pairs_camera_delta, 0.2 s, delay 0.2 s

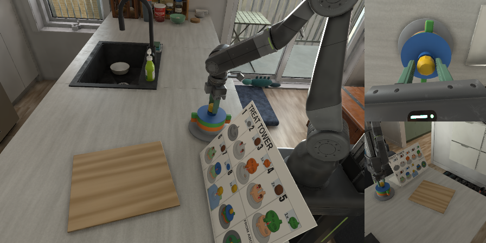R 130 -62 971, -5 76 65, 16 65 -75, 45. Base. Camera 697, 5 -76 -65

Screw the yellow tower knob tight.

position x=+0 y=+0 z=+0 rotation rx=+0.9 ry=-13.3 rz=-11.4 | base forward=+0 left=+0 turn_left=+0.0
